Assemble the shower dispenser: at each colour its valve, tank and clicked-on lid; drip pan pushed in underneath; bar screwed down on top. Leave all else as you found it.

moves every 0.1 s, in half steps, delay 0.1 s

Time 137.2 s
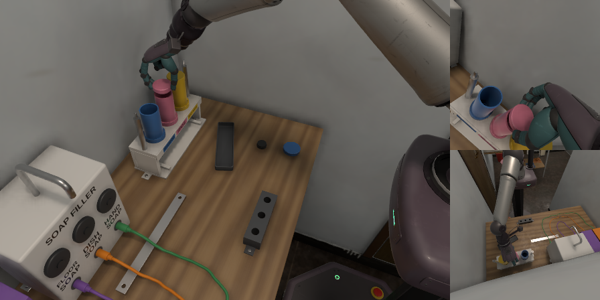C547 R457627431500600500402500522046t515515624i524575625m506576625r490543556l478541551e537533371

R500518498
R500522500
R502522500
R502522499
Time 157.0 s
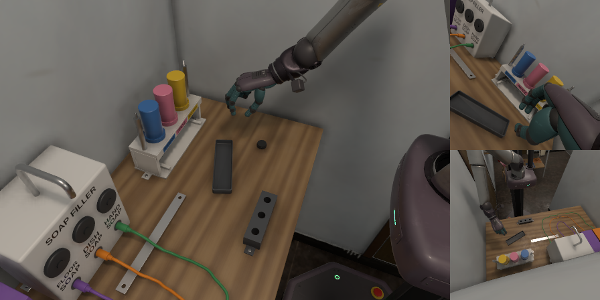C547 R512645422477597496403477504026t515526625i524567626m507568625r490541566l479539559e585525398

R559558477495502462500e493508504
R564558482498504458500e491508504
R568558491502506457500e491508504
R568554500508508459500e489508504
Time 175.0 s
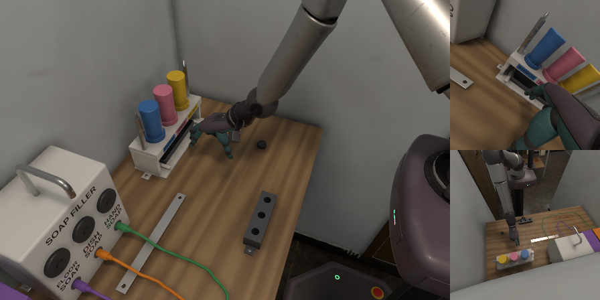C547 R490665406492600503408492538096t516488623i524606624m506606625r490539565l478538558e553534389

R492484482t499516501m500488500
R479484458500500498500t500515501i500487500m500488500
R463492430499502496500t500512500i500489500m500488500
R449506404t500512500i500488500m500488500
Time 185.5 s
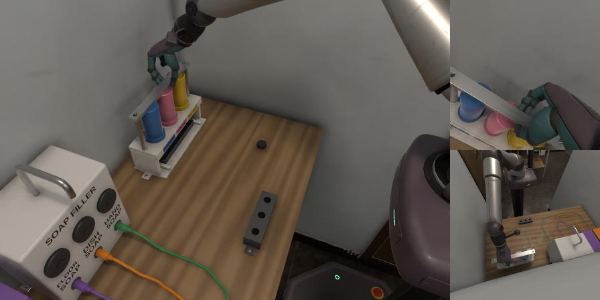C547 R458628437498600494408500538027t515524624i524565625m506565625r490543556l478542551e554536391

R502478499t500498500m500505500r500498506l501498505
R502468499r500499504l501497506
R502466499r500497504l500499503
R502474499r500498503l500500502
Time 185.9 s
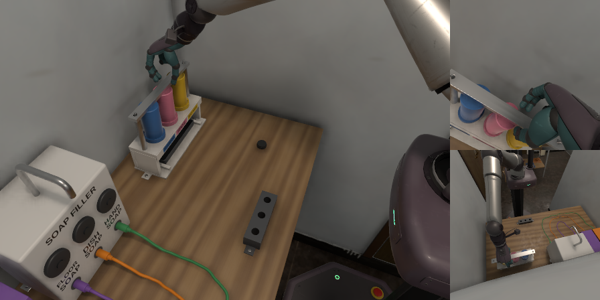C547 R458625437498600494408500538036t515521624i524571625m506572625r490541561l479540556e554535391

R502484499r500499503l500500502
Rl501499503
Rr500500502l500500501
Rr500501502l501500501
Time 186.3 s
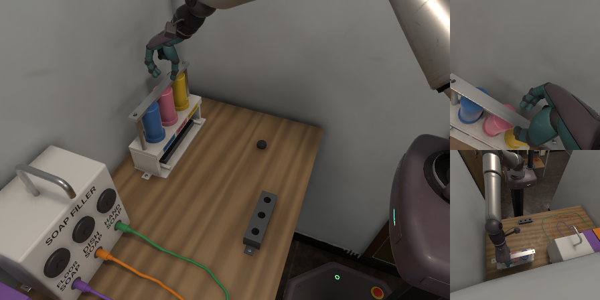C547 R458622437498600494408500538036t515521624i524572625m506572625r490539565l478539559e555533390

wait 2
Rt500499500i500502501
Rt499493501i498510502m499492496
Rt500481502i496522502m498478479
Rt500472500i494527499m500473460
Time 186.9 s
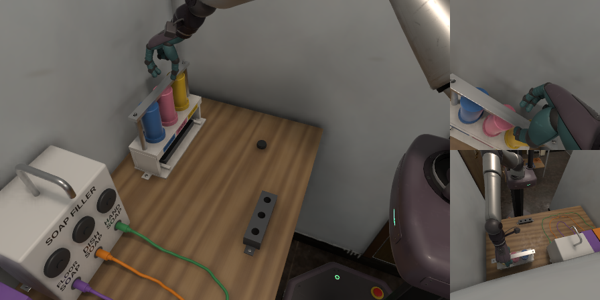C547 R458622437498600494408500538041t515517625i523579627m506566622r490540566l479539560e555533390

Rt500475497i494522496m502482461
Ri495511497m501494477
Rt500494498i497504498m500500489
hold
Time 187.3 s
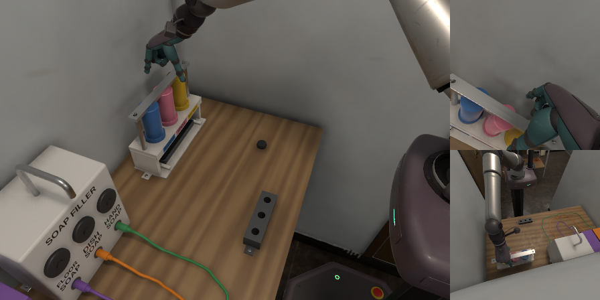C547 R458622437498600494408500538070t515489623i516604624m506543579r490540566l479539560e555533390

Rm500501497
hold
R505488497t500517502i500482502
R511472496
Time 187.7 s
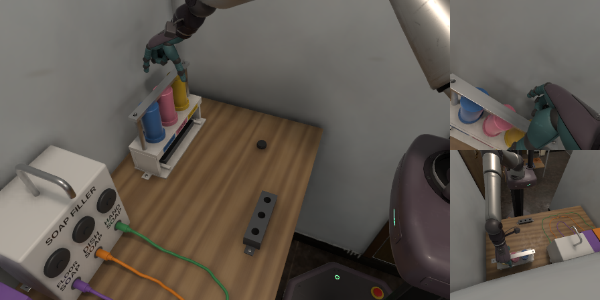C547 R458622437498600494408500538065t515492624i515600625m506544575r490540566l479539560e555533390

R528464494502498500500t500514501i500485501
R555470493t500510500i500496500
R585490489502498499500t500503500i500496500
R610518487t500505500i500496500
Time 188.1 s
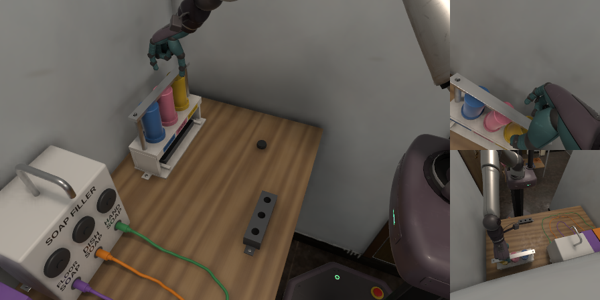C547 R465618436498600495407500538042t515508625i515586626m506544575r490540566l479539560e561527389

R623544482t500500499i500499500
R628562481502498499500t500505500i500496500m500500498r500500499l500500499
R628570481t500502500i500498500m500500499r499500500l500499500
R628574481t500503500i500496500r499500500
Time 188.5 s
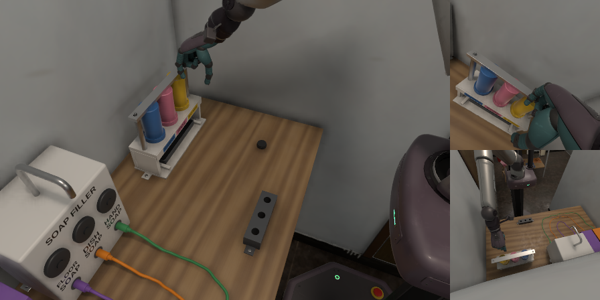C547 R484626433499600496407500537036t515512625i515581626m506544573r490540566l479539559e573522392

R627576483502498500500t500500499i500501500m500500501r500500501
R625578482t500499500i500501500
R623582482502500499500t500499500
R622586482502500499500
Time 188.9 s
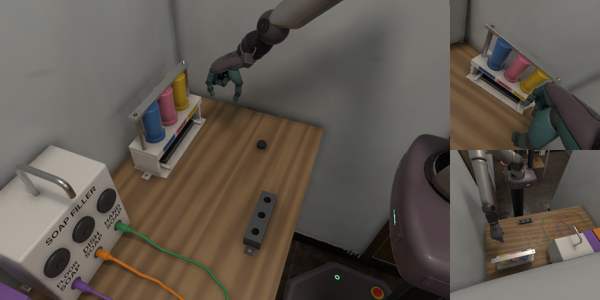C547 R502637431499600497407500536036t515512624i515582626m506544574r490540566l479539560e583523396

R615592482502498499500l500501500
R611598483
R598606484502498500500
R584612485
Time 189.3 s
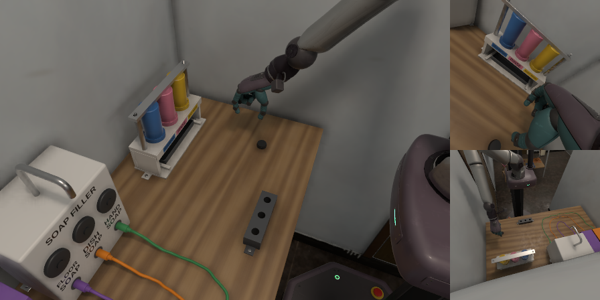C547 R522654428499600499407500536037t515512624i515582626m506544574r490540567l479539560e599532404

R564608489502500499500
R543594492502500499500
R524568495
R511540496
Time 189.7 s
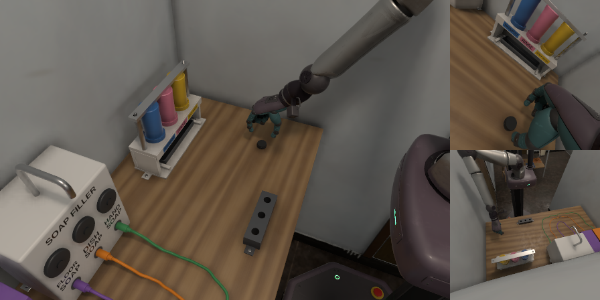C547 R530670426500600500406500535037t515512624i515582626m506544574r490540567l479539560e605544410

R505518497
hold
hold
hold
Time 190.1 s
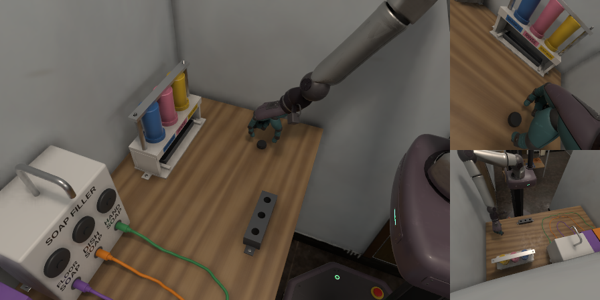C547 R530672426500600500406500535037t515512624i515582626m506544574r490540567l479539560e605547411

R500508498t500505500i500495500
R499518498
R499530498500498500500t500505500i500495500
R499534498t500504500i500495500
R500532498t500504500i500495500
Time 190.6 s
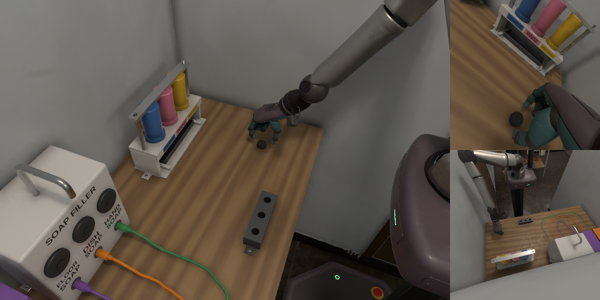C547 R530675426500600500406500535029t515517624i515576626m506544574r490540567l479539560e604550412

R500526498t500504500i500494500
R500516498t500504500i500494500
R500510498t500504500i500494500
Rt500504500i500494500
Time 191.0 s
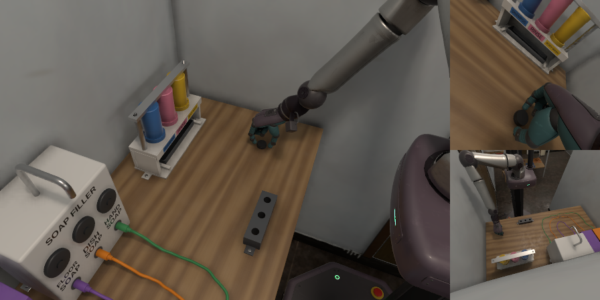C547 R530679426500600500406500534021t515521624i515569626m506544574r490540567l479539560e604554413

Rt500504500i500494500
Rt500501500i500497499
Rt500506499i501494498m500500499r500500498l500500499
Rt500510498i501490497m500500497r500500497l500500497
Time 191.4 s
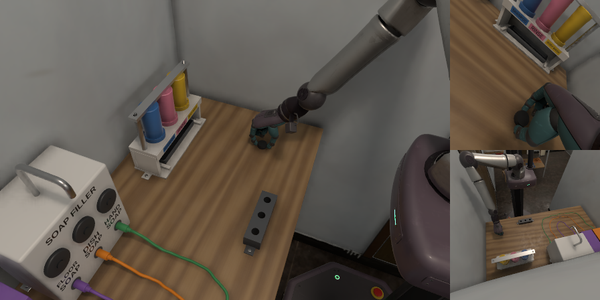C547 R530680426500600500406500535018t515522625i515566626m506544574r490540566l479539560e604554413

R502498499t501512497i502489497r500500497l501500497
Rt501513497i501488497m500500497r500500497
Rm500500497r500500497l501501498
R500494498m500500497r500500497l501500498
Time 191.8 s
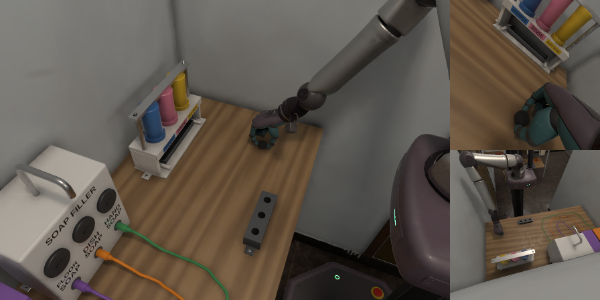C547 R530680426500600500406500535016t515524624i515565625m506544571r490540563l479540557e604554413

R498478500t501511498i502488497m500500497r500500497l500500498
R491458502m500500497r500500497l500500498
R472432514500498500500
R448414527500494500500m500500497r500501498l500501498
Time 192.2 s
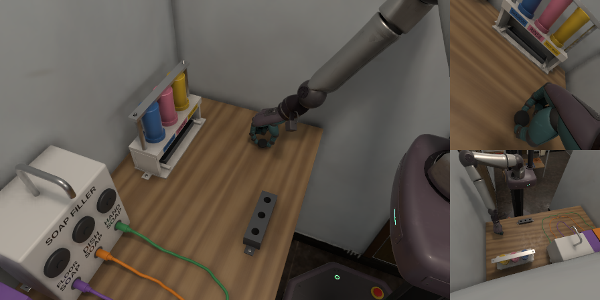C547 R529676426500600500406500535016t515524624i515565625m506544567r490540559l479540554e603549412

R425402538500492500500
R411400545500492500500t501512497m500500497r500501498l500501498
R406398548500492500500
R404398549500492500500
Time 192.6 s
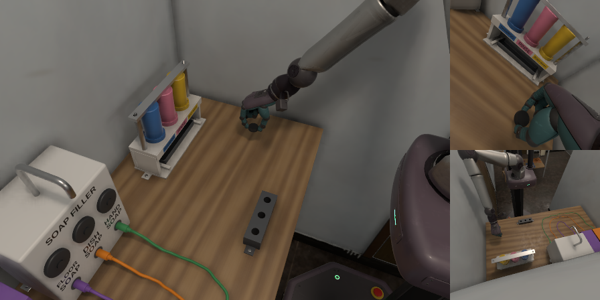C547 R518662433500600500405500531016t515524624i515565625m506544564r490541557l478541552e596540408

R404398551502492500500m500501499r499502499
R404398551502492500500
R402398551
R402398549500494502500
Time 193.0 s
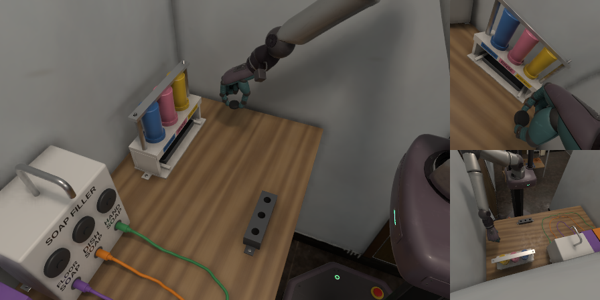C547 R503646442500600500404500527016t515524624i515565625m506545562r490542556l478541551e588536405

R402398549500492502500
R404398551500492502500
R404400551502492500500
R404402551502492500500
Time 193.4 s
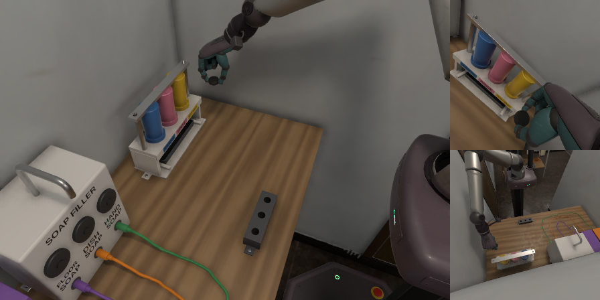C547 R487631451500600500403500523016t515524624i515565625m506545562r490543556l478541551e578537404

R409416546
R418436542500494500500
R437470532
R458498521500496500500
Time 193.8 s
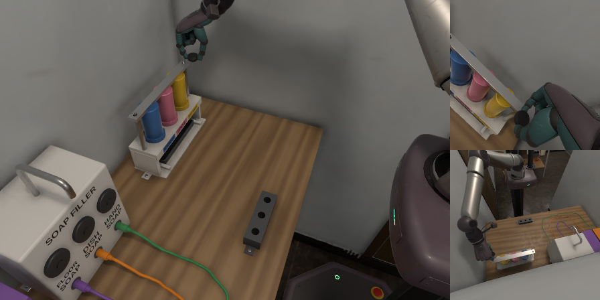C547 R473618459500600500402500519016t515524624i515565625m506545562r490543556l478541551e566545403

R479510511
hold
hold
hold
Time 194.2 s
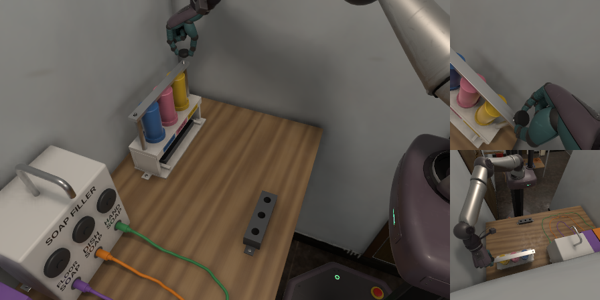C547 R469619461500600500402500518016t515524624i515565625m506545562r490543556l478541551e562549403

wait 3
R500500498
R499504498
R497510497
R497512495
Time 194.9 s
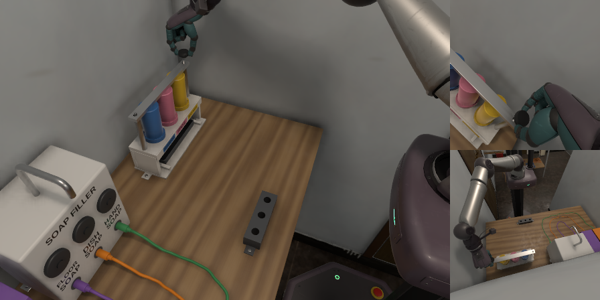C547 R469620461500600500402500518016t515524624i515565625m506545562r490543556l478541551e562550403

R499514496
R500514498
R502514499
R502514499
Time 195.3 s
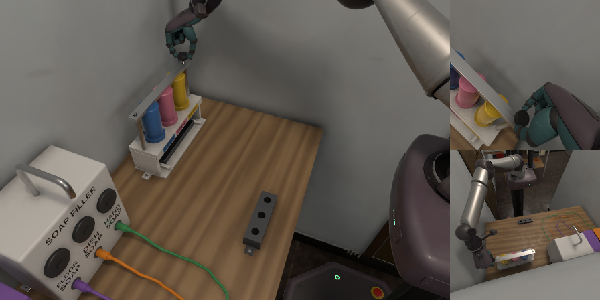C547 R468622461500600500402500518016t515524624i515565625m506545562r490543556l478541551e562551403

R502510499
hold
R501504496
hold
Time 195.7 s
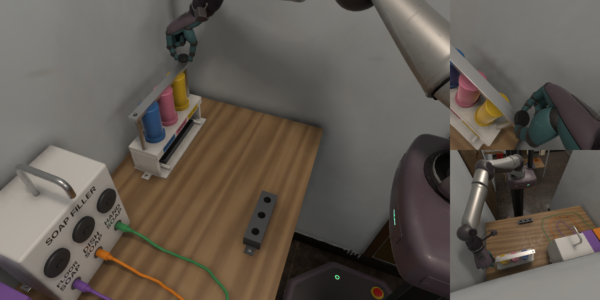C547 R468624461500600500402500518016t515524624i515565625m506545562r490543556l478541551e562552403

R500498498
hold
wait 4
R503500497500532500500
R503500497500566500500t502517496i502485495
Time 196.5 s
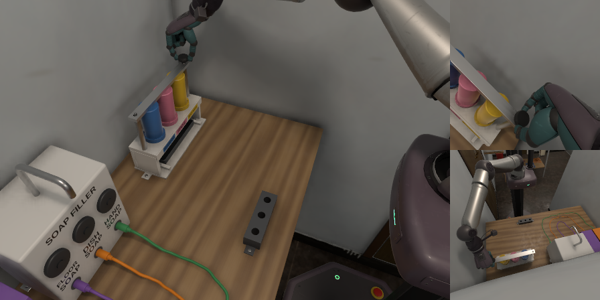C547 R468623461500600500402500521017t515524624i515564625m506545562r490543556l478541551e561551403

R503502497500592500500t502518496i502484495
R504500499500598500500t503518496
R504498499502576500500
hold
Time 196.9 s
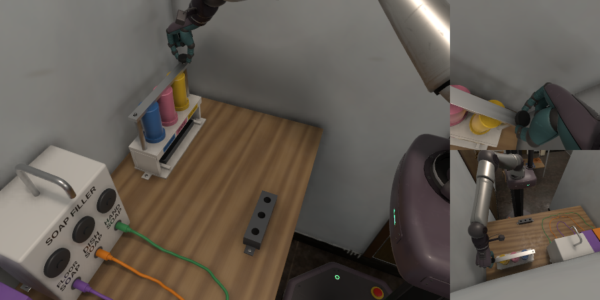C547 R468624461500600500423500563016t514525624i515565625m507545562r490543556l478541551e554538393

hold
hold
R502500499
hold
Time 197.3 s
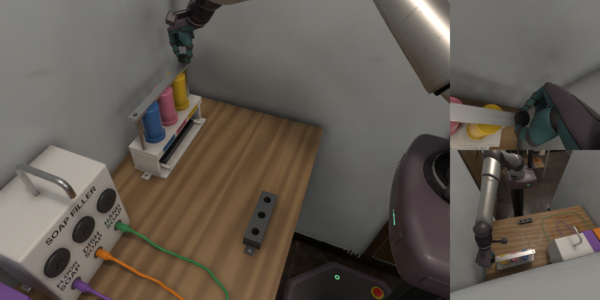C547 R468623461500600500428500570016t515525624i515565625m507545562r490543556l478541551e552537390

Rt502513497i502487496
R505500495t501504499i501496499
R510498494498500500500t500499500i500501500
R512498493t500497500i500503500
R514498493t500494500i500503500
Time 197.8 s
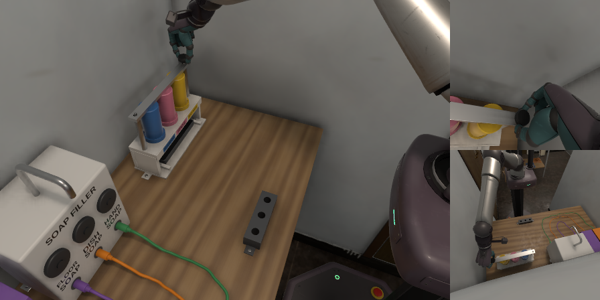C547 R469623461500600500428500570019t515524624i515569626m506545562r490543556l478541551e552536390

R528498496t500492500i500510499m500499505r500500503l500500503
R542500498i500509499m500498507r500499504l500499503
R547500493i500507499m500499508r500498507l501498506
R545498484m500500506r500499504
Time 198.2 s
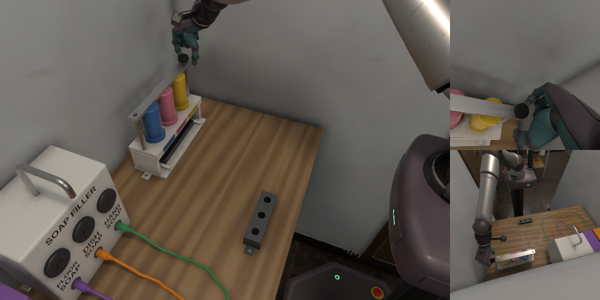C547 R474624460500600500428500570032t515516624i515582625m507543569r490541561l478540555e555533390

R535498473i501499500m500500504r500501503l500500503
R526498467i501495500m500500503r500500502l500500502
R513498462i501491500r500500502
R498498458i502489501
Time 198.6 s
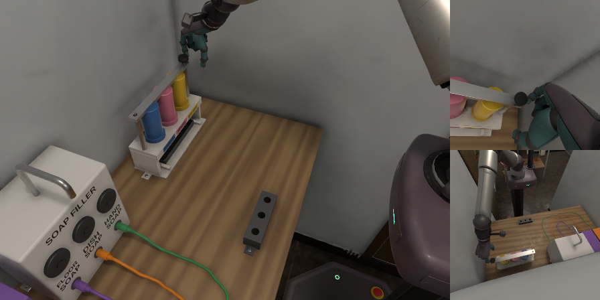C547 R479624457500600500429500570035t515516624i513586624m506543574r490541564l478539559e558528388

R481498459i503488501r500499501l501500501
R466500463i504490500r500499501
R455502473i503495500
R456502494i502502501
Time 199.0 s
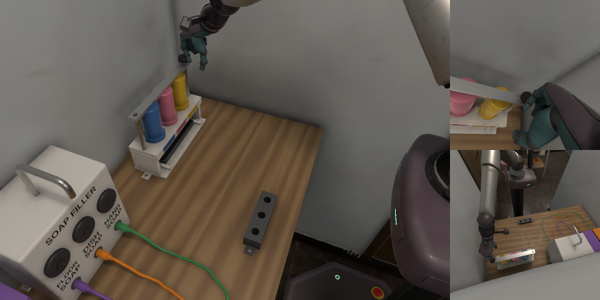C547 R476623452500600500429500570025t515516624i516568624m507543574r490540566l479539560e555527385

R468502513i501507501
R479498526i500508501
R494496534i499510501
R505496538i499511501
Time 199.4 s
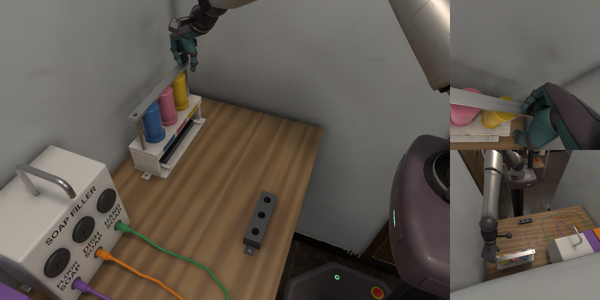C547 R471624454500600499428501569026t515516624i518570625m507544574r490540566l479539560e553531386

R520496538i497512501
R533498535i496510500
R541500520
R541500499i497496500
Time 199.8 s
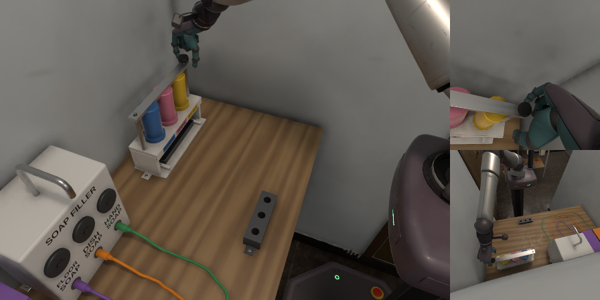C547 R473624459500600500428501569035t515516624i516587626m507544574r490540566l479539560e554532389

R535498484i498493500
R525498473i499490500
R512498466i501488500
R497498460i502487500
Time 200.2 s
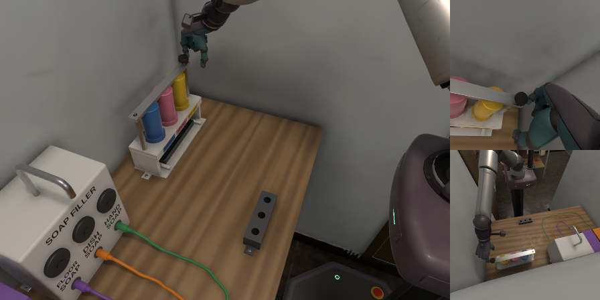C547 R479624457500600500429500570034t515515624i512585625m507544574r490540566l479539560e558528388

R481498459i502488500
R468500464i502491499
R460500478i502498500
R460502497i501504501
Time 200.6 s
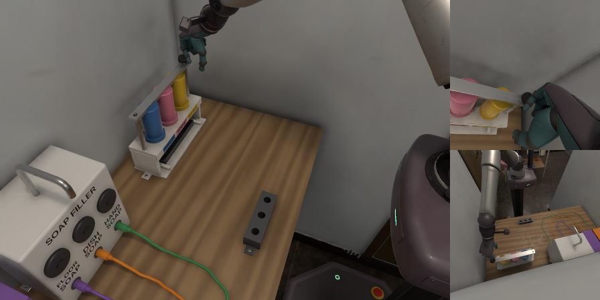C547 R475624452500600500429500570025t515516624i515568624m507543574r490540566l479539560e555527385

R470500515i501507501
R479498526i500509501
R492498533i499511501
R505498538i498513501
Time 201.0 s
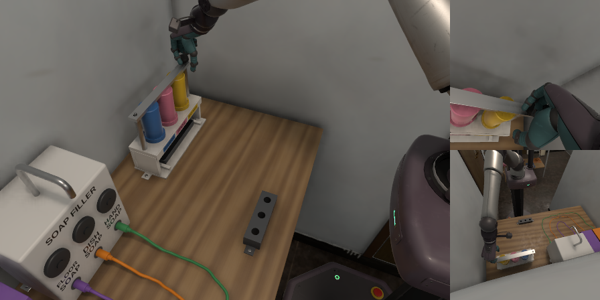C547 R470624454500600499428501569026t515516624i518570625m507544574r490540566l479539560e552531386

R522498538i498512501
R535498533i497508500
R541500518
R539498499i497495500
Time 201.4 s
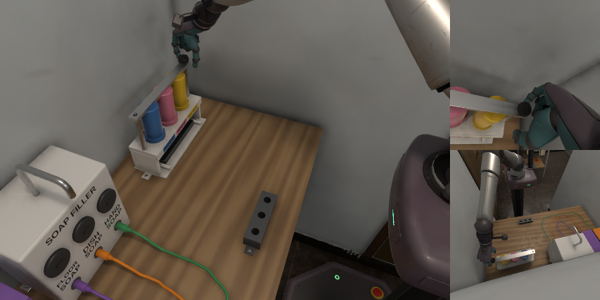C547 R473624459500600500428500570035t515516624i516587625m507544574r490540566l479539560e554532389

R533498483i498492500
R525498471i499490500
R513498464i501489500
R497498460i502487500
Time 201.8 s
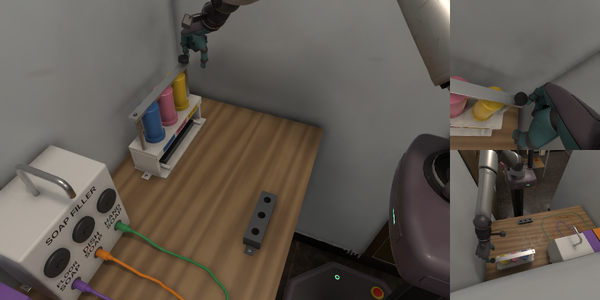C547 R479624457500600500429500570034t515515624i512584625m507544574r490540566l479539560e557528388

R481500460i502488500
R468500464i502492499
R460500478i502499500
R462502495i501505501
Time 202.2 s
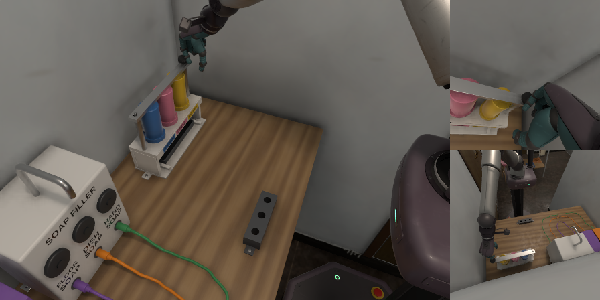C547 R475624452500600500429500570025t515516624i515568624m507543574r490540566l479539560e555527385

R470500513i500507501
R481498526i499509501
R492498535i499511501
R503498540i498513501
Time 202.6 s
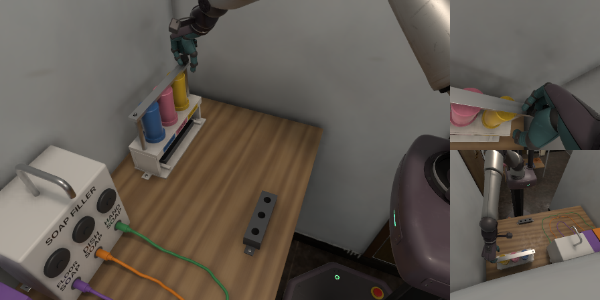C547 R470624453500600499428501569026t515516624i517570625m507544574r490540566l479539560e552531386

R513498534i497513501
Ri497509500
Ri497502500
Ri498497500
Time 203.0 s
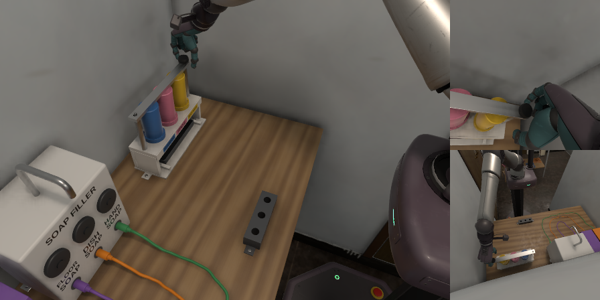C547 R472624458500600499428501570034t515516624i515586625m507544574r490540566l479539560e553533388

Ri499495500
Ri500493500
Ri501492500
Ri501491499
Ri501491499
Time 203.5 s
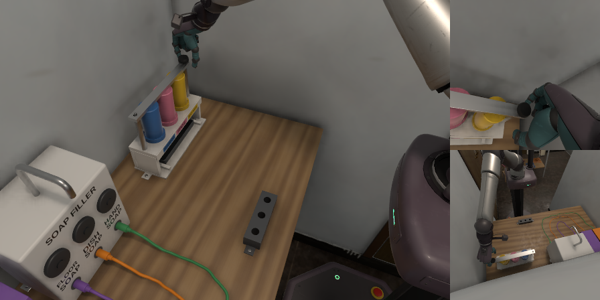C547 R472624459500600500428500570033t515515624i514583625m507544574r490540566l479539560e553533388

Ri501490499
R503498497i501489499
Ri502488499
Ri502487499
hold
R509498496500492500500i502486499
R522498503500480500500i502485499
R534498504500468500500
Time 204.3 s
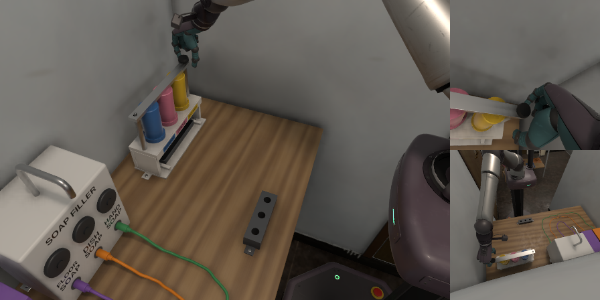C547 R472624459500600500427500569033t515516624i515582625m507544574r490540566l479539560e555533390

R543500502500462500500i501483499
R545500492500458500500i501481499
R538498480498456501500i502480498
R521498470498454501500i503484498
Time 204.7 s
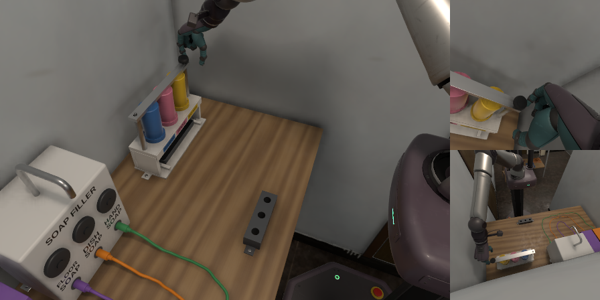C547 R479624461501600500416500554029t515516624i514575625m507543574r490540566l479539560e566534397

R505498468500454502500i502495499
R493498478500456500500i500507501
R485498484500456500500i499512502
R481496491500464500500i499512501
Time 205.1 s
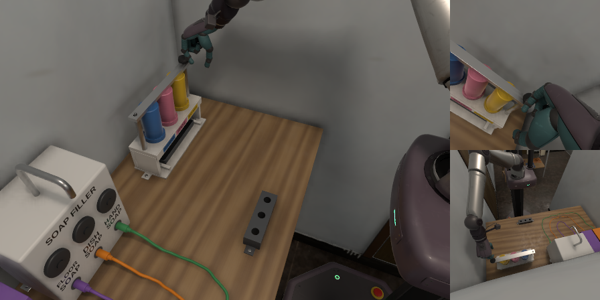C547 R479624456500600500405500531025t515516624i516567624m507544574r490540566l479539560e571539402

R487498493500476502500i499512501
R492498498i498511500
Ri498512501
Ri498511500
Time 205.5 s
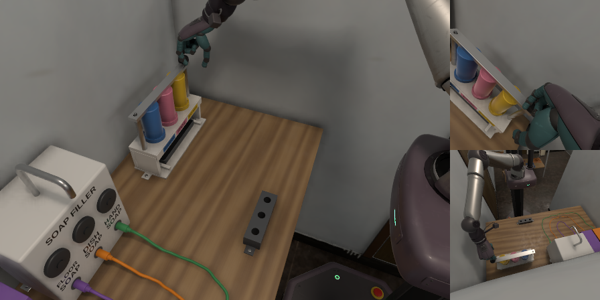C547 R477624455500600500402500518028t515516624i516574625m507544574r490540566l479539560e572542404

Ri498509500
R501498502i498507500
hold
R500498502
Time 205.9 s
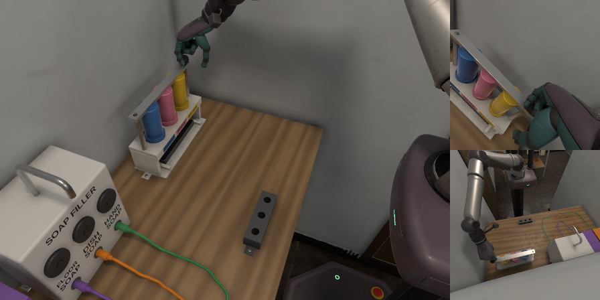C547 R477624455500600499402500517032t515516624i515580625m507544574r490540566l479539560e572543404

R495498503i498503500
R491498504
R488498507i498502500
R489498510i499502500
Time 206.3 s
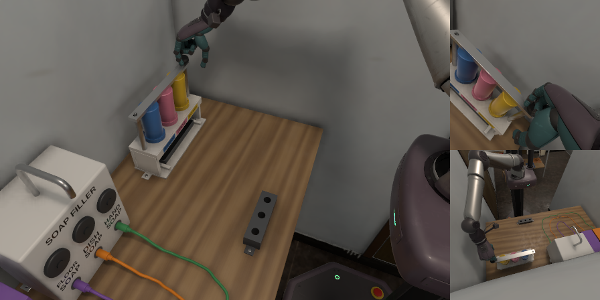C547 R476625455500600499402500517032t515516624i515580626m507544574r490540566l479539560e570544404

R489498512i499501500
R491498512
R492498515i499500500
R496498516
